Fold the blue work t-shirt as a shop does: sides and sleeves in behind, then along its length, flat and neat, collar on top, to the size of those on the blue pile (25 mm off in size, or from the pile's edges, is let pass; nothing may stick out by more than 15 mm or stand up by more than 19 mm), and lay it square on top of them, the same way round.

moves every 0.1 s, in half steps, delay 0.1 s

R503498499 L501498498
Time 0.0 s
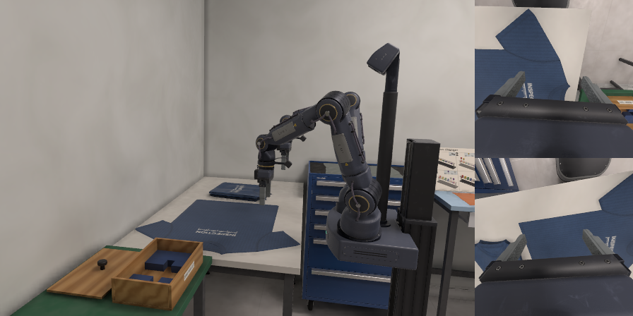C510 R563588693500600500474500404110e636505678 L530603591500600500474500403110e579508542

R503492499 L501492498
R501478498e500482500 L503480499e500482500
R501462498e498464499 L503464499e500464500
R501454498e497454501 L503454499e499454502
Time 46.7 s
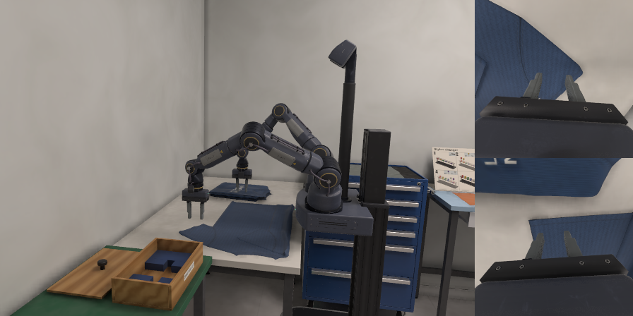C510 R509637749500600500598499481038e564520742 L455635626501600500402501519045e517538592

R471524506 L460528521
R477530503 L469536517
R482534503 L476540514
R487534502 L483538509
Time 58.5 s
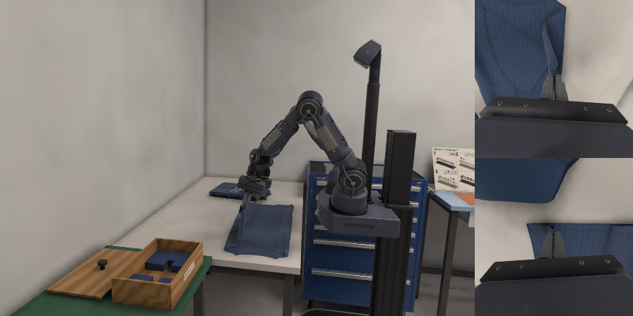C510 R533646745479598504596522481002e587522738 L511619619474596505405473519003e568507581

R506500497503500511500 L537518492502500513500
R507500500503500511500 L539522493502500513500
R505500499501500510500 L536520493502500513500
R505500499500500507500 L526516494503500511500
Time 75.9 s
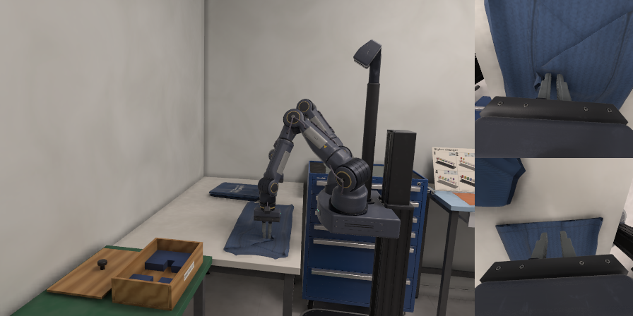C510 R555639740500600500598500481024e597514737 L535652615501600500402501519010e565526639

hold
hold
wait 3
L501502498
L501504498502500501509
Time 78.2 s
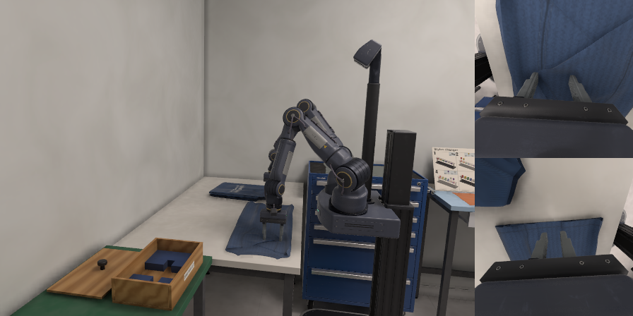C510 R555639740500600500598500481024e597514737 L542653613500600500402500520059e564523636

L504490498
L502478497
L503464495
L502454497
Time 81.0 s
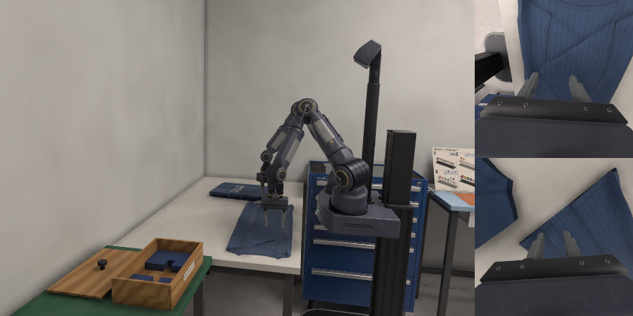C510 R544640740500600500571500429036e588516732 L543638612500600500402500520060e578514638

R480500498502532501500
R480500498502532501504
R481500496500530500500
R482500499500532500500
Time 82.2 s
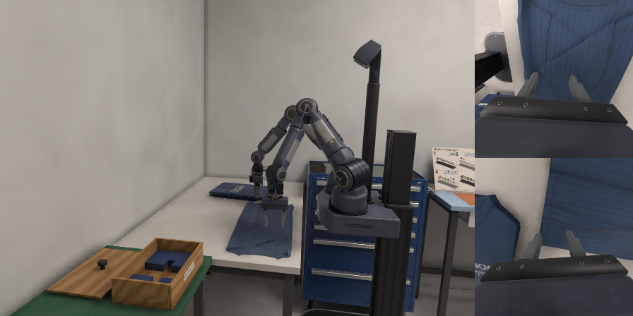C510 R531641739500600500507500400047e578521724 L543638612500600500402500520060e578514638

R487500499500524500500
R488498497500522500500
R489498498499520502500
R489498498499516502503
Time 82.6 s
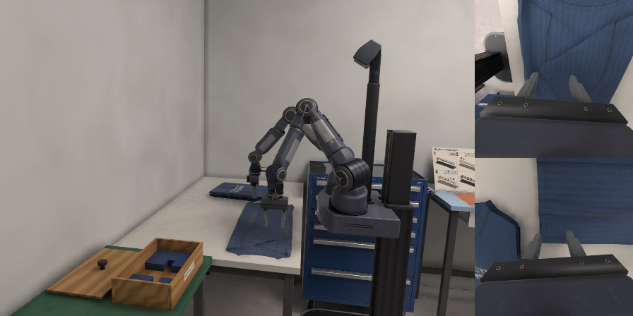C510 R528641739501600500490500401047e576523722 L543638612500600500402500520060e578514638

R494500499502512501500
R497500498502510501500
R498498499500506500500
R500498500
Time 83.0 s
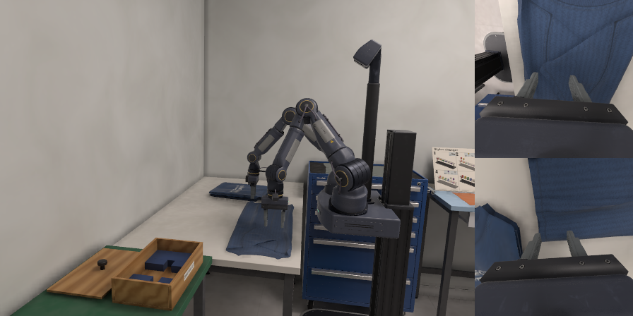C510 R526641739500600500481500402050e575523721 L543638612500600500402500520060e578514638

hold
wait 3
R502498497
R500498496 B500499500
R500498493 B500498500
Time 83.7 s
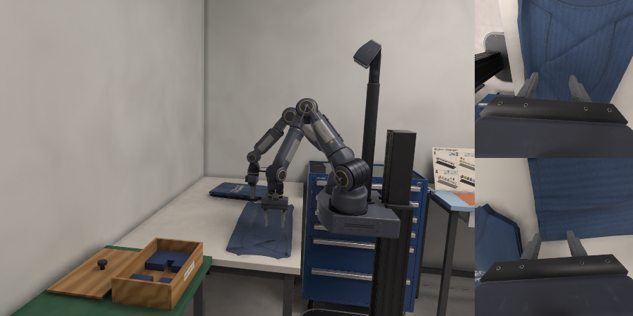C510 R526641739500600500481500402050e575524721 L543638612500600500402500520060e578514638

R500498493 B500496500
R499498490 B499495500
R498498487 B499494500
R500498484 B499493500
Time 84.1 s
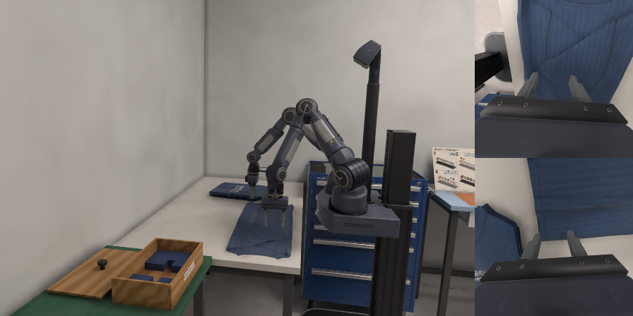C510 R526641739500600500481500402050e575523721 L543638613500600500402500520060e578514640

R497498482 B500491500
R497500482 B500490500
R496500479 B499490500
R495498476 B499489500
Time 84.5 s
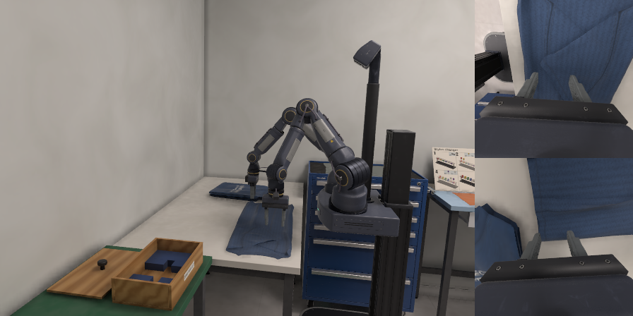C510 R526641739500600500481500402050e575523723 L544638617500600500402500520060e579514643

R495496472 B499488500
R494498474 B499486500
R494500474 B499486500
R494498471 B499485500
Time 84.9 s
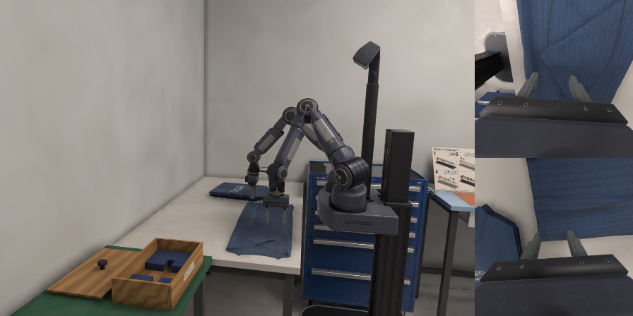C510 R526641739500600500481500402050e575523725 L545638622500600500402500520060e580514648

R493498468 B499485500
R494498466 B499484500
R494498466 B499483500
R492498465 B499483500
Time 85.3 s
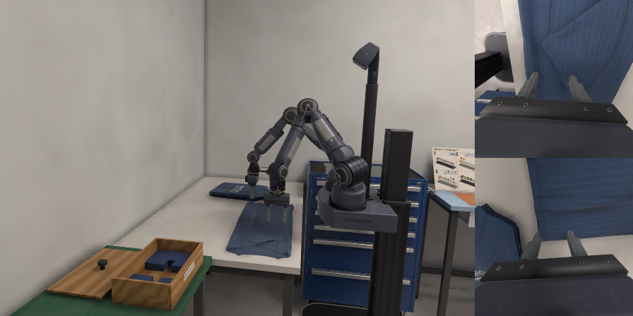C510 R526641739500600500481500402050e576523727 L547638628500600500402500520060e582514654

R492498465 B498483500
R493498464 B498482500
R492498465 B499482500
R492500465 B499482500
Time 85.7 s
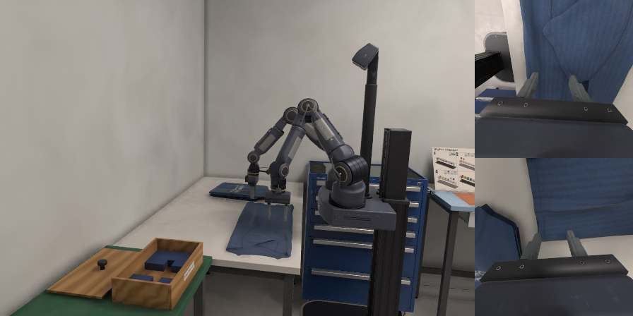C510 R526641739500600500481500402050e577523730 L549638635500600500402500520060e584514661

R491500464 B499482500
R493498464 B499482500
R493498464 B499482500
R492498465 B498483500
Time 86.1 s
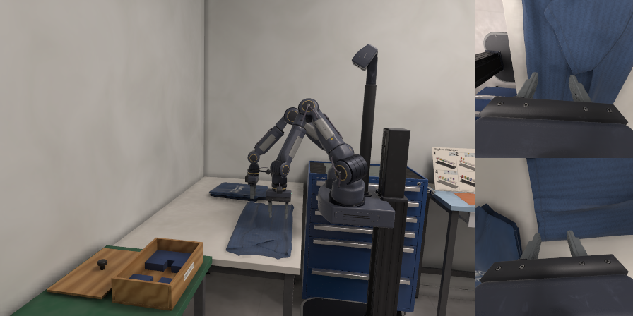C510 R526641739500600500481500402050e578523733 L551638642500600500402500520060e586514668

R492498465 B498483500
R493498468 B499483500
R493500468 B499483500
R492500470 B499485500
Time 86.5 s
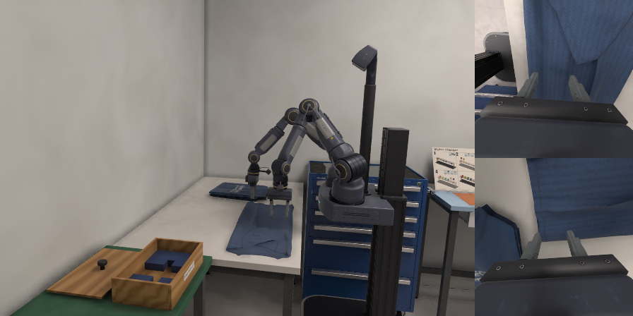C510 R526641739500600500481500402050e579524735 L553638649500600500402500520060e588514675

R495498469 B499486500
R495496472 B499486500
R494498474 B499487500
R495498476 B499488500
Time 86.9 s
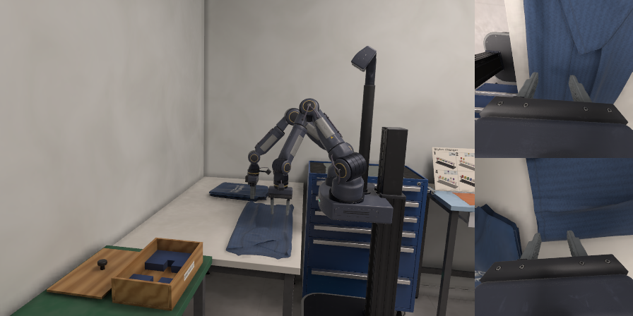C510 R526641739500600500481500402050e579525738 L554638654500600500402500520060e589514681

R496500479 B499489500
R498498480 B499489500
R498498483 B500491500
R497498485 B500492500
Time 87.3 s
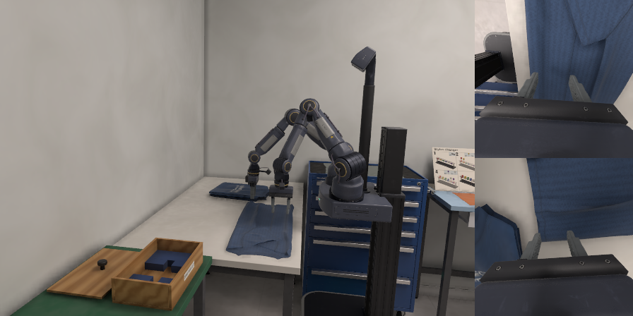C510 R526641739500600500481500402050e580525740 L555638659500600500402500520060e590514685

R496500486 B500494500
R500498488 B499495500
R501498491 B499496500
R501498494 B500497500
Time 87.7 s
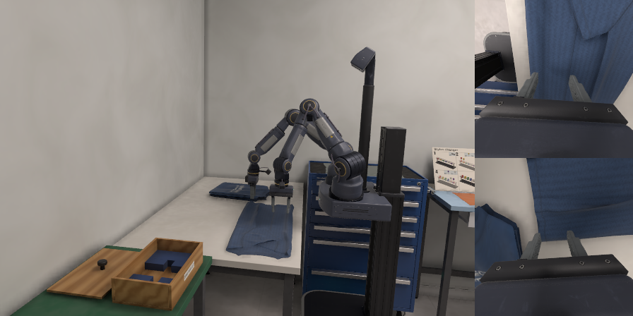C510 R526641739500600500481500402050e581526741 L556638662500600500402500520060e591514688

B500498500
hold
hold
R501498498
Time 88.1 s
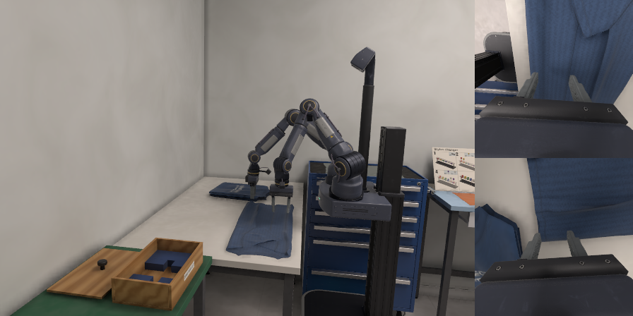C510 R526641739500600500481500402050e581526741 L556638663500600500402500520060e591514689

hold
hold
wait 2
L497500505501498503500
L490504517503494506500
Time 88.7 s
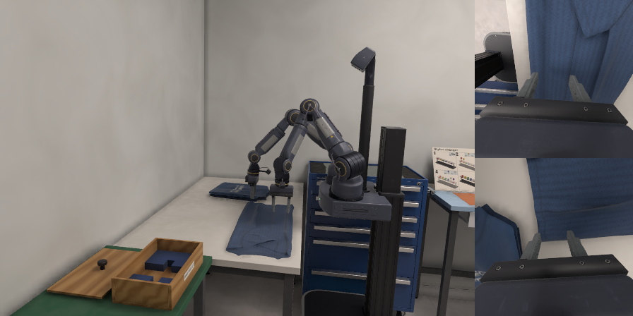C510 R526641739500600500481500402050e581526741 L556638663500600500402500520060e591514689

L482506531507486511500
L475508543513480514500
L467508553515474518500
L463508560516466521500e491496483
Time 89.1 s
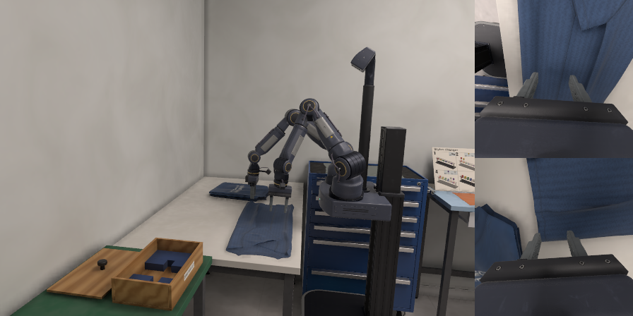C510 R526641739500600500481500402050e581526741 L553639668493600505401493511060e591514688

L464506567517458519500e490494481
L467502569518452517500e490492478
L472498567519446516500e490492478
L484496563518440513500e490492478
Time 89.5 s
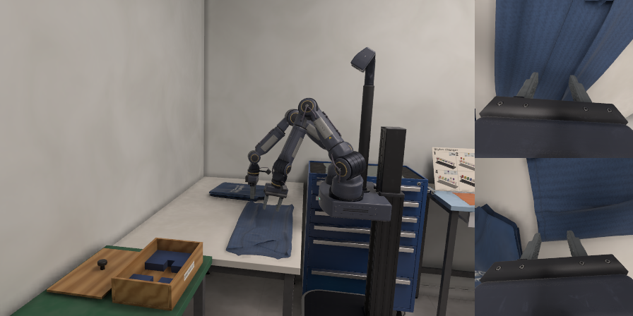C510 R526641739500600500481500402050e581526741 L545641682478597511404480481060e589513685

L500496556516436505500e488492477
L516496548515436497500e491492476
L530496543514436492500e491494476
L549496540511436485500e491494476
